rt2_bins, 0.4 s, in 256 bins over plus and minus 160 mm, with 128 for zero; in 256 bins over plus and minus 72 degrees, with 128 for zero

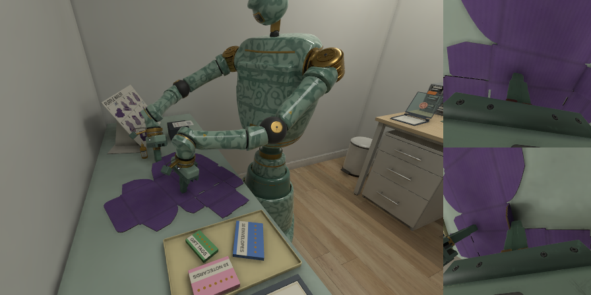R 580 -149 846, 18 36 -91, 1 -93 -37, 0. L 572 29 816, 8 -13 -99, 0 -99 13, 0. Base. Camera 865 595 1314, -58 -67 -46, -76 65 -1

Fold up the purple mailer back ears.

0 128 162 119 126 128 128 255 128 128 128 128 128 128 255 128 128 128
